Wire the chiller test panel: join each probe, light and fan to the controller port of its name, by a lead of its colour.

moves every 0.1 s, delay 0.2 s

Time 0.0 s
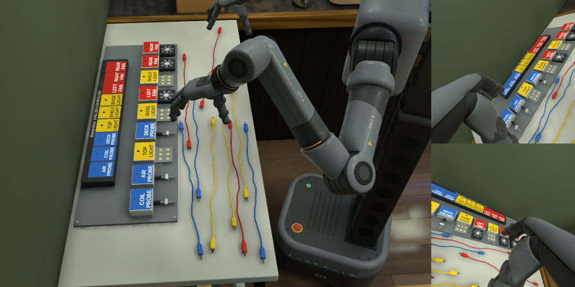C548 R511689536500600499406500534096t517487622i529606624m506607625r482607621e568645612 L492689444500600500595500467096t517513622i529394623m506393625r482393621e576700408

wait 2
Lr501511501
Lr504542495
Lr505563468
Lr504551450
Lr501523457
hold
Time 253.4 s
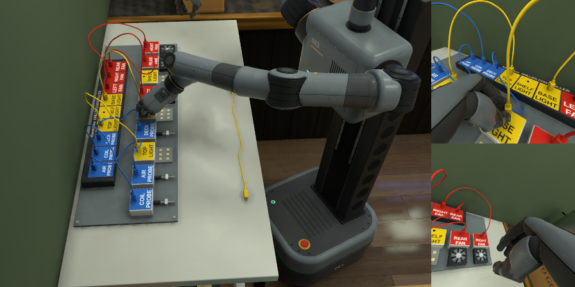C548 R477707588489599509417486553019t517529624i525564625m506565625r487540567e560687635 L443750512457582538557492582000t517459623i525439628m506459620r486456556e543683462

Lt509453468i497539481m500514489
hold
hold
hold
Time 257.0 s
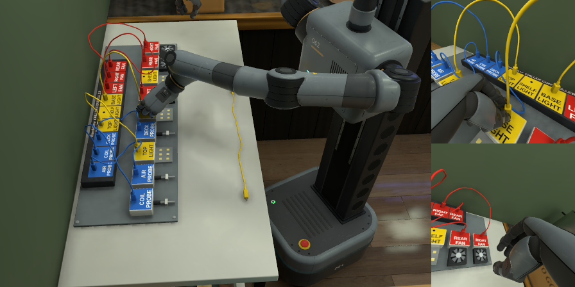C548 R477707588489599509417486553019t517529624i525564625m506565625r487540567e560687635 L443751512452582532546493589000t516459623i525439627m506460620r486456556e543686466

L498507498500516500500
L498507498499518500500
L498506498499518500500
L498506498500518500500
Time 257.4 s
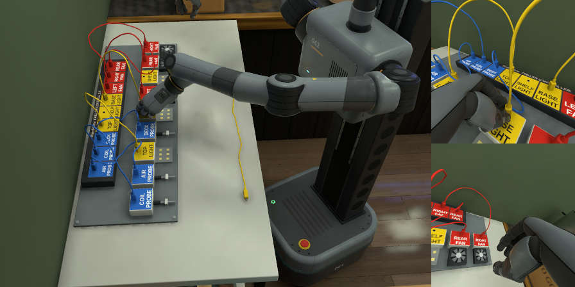C548 R477707588489599509417486553019t517529624i525564625m506565625r487540567e560687635 L442751512459582540561493579000t516459623i525439627m506461620r486456556e543688459

L498506498500518500500
L498506498500516500500
L499506500500504500500
L501507501500491499500
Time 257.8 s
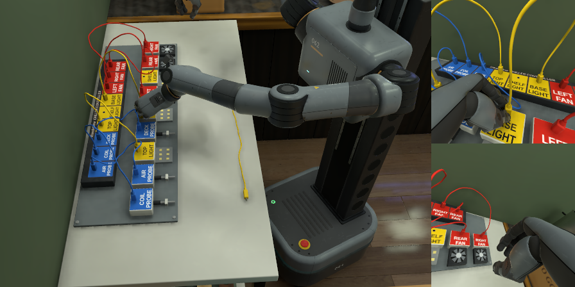C548 R477707588489599509417486553019t517529624i525564625m506565625r487540567e560687635 L442751511470582549578492562000t516459623i525439627m506461620r486456556e544690451

L502507503499485499500
L502507504499484500500
L501507503500489500500
hold
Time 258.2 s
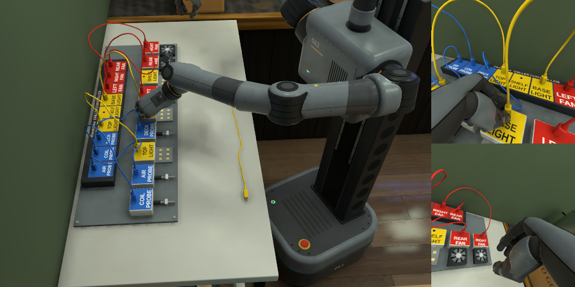C548 R477707588489599509417486553019t517529624i525564625m506565625r487540567e560687635 L442751511462582542566492574000t516459623i525439627m506461619r486456556e544688456

L500507502
hold
L499507502500501500500
L499508502500507500500
L498508501500513500500
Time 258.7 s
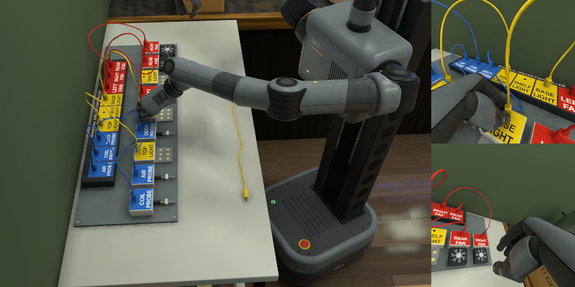C548 R477707588489599509417486553019t517529624i525564625m506565625r487540567e560687635 L442751512460582541564492577000t516459623i525439627m506461619r486456556e543688457

L498509500499516500500
L498509500499514500500
L500510501500503500500
L501511502500492499500
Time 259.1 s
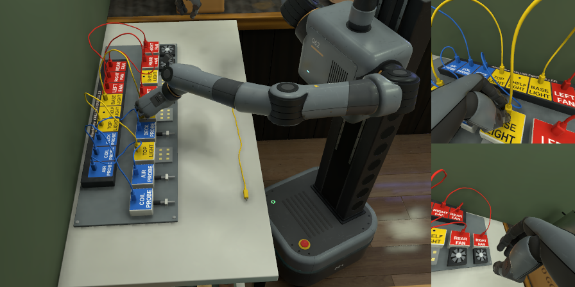C548 R477707588489599509417486553019t517529624i525564625m506565625r487540567e560687635 L442751512468582548576492564000t516459623i525439627m506461619r486456556e544690452

L501511503499486499500
L501511504499484499500
L501512504500483500500
L501512504500483500500
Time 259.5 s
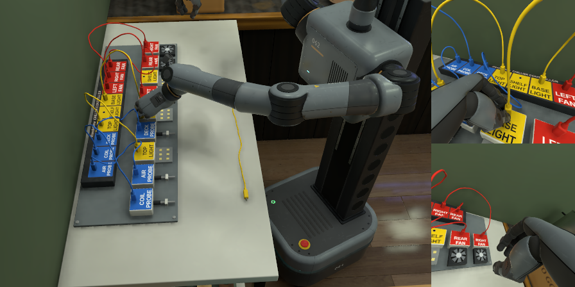C548 R477707588489599509417486553019t517529624i525564625m506565625r487540567e560687635 L442751511463582543568492573000t516460623i525439627m506461619r486456556e544688457

L500512504500483499500
L500512504499485499500
L499512503499496499500
L498511501500509500500
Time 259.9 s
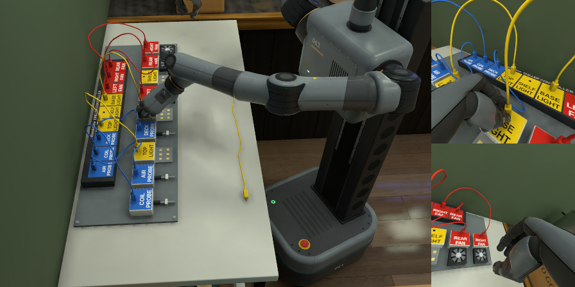C548 R477707588489599509417486553019t517529624i525564625m506565625r487540567e560687635 L443751512454582535551492586000t516460623i525439627m506461619r486456556e543688463

L498508500500515500500
L498505499499515500500
L499502499499510500500
L500499499
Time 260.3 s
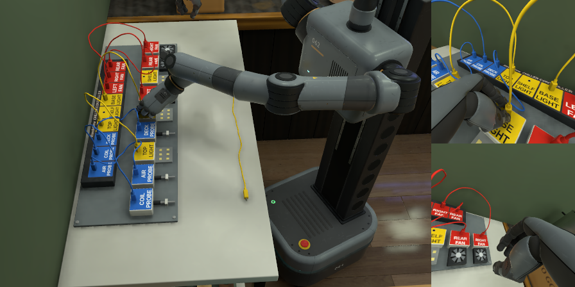C548 R477707588489599509417486553019t517529624i525564625m506565625r487540567e560687635 L442751512458582539558492581000t516460623i525439627m506461619r486456556e543687459

L500498500
L500497500
hold
hold
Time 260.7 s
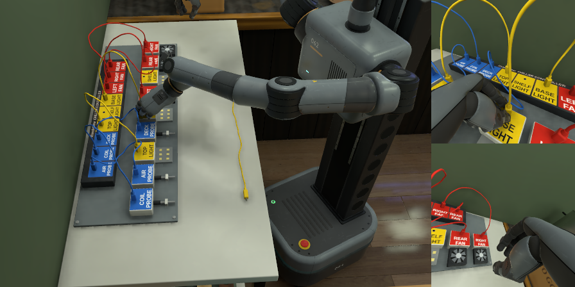C548 R476707588489599509417486553019t517529624i525564625m506565625r487540567e560687635 L442751512461583541563492577000t516459623i525439627m506461619r486456556e543687458

L500498500t508457472i497533485m500509492r500501501
L500499500t504476489i498520492m500496500r500502504
Lt501502498i500502497m500481504r500503507
L500499499t500512501i500497498m500480505r500501506
